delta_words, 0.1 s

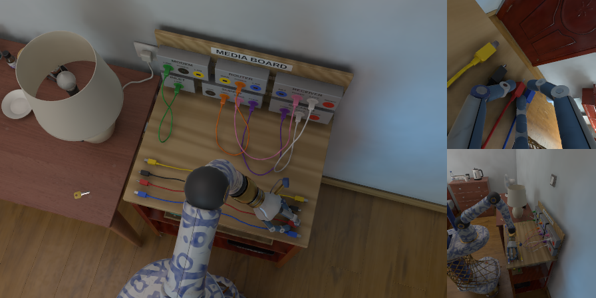R 205 1445 274, 71 63 -32, -7 -38 -92, 24, tips 0 -20 147, 17 10 147, -17 10 146. Base. Camera 2248, 0 94 33, 100 0 0

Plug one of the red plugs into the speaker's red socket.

R down 2 tipaway 0 close 1t500500500i500500500 B500500500
